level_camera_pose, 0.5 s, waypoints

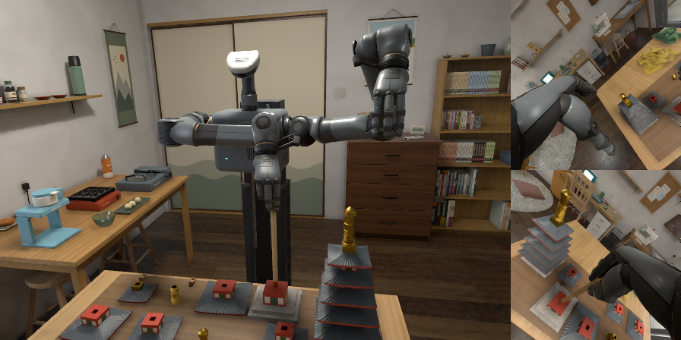R 34 349 868, 1 100 0, -7 0 -100, 6, tips 16 34 123, 24 57 125, 6 56 124, -14 43 57. L 290 136 795, 0 100 0, 35 0 94, 96, tips 17 13 122, 29 -106 123, 6 -107 125, -18 -107 121. Base. Camera 681, -1 28 96, 100 4 0
R509587467501600500493500400006t500500500i500500500m500500500r500500500 L572534449500600500535500594096t500500500i500500500m500500500r500500500 B500500500

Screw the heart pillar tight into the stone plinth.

R509587467500600500460500408011t500498500i500503500m500502500 L573534449500600500535500594096
